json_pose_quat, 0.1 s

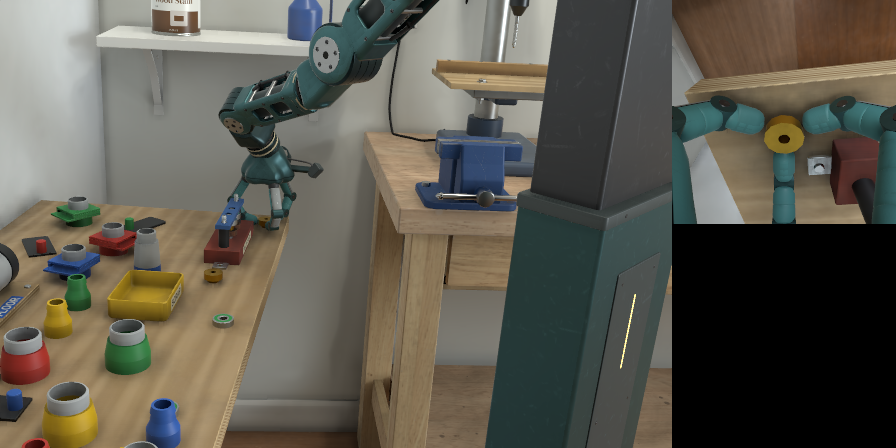R 553 -51 1, 0 0 -100, -10 100 0, 34, tips 0 -26 134, 22 13 135, -21 12 136. Base. Camera -500 880 501, 65 -69 -33, -72 -70 6
{"arm": {"position": [0.553, -0.051, 0.001], "rotation": [0.001, -0.049, 0.999, 0.002], "gripper": 0.034, "thumb": [0.000, -0.026, 0.134], "index": [0.022, 0.013, 0.135], "middle": [-0.021, 0.012, 0.136]}, "base": [0.000, 0.000, 0.000]}

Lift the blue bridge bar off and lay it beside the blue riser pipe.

{"arm": {"position": [0.553, -0.051, 0.000], "gripper": 0.037, "thumb": [0.000, -0.027, 0.136], "index": [0.024, 0.014, 0.136], "middle": [-0.023, 0.014, 0.136]}}
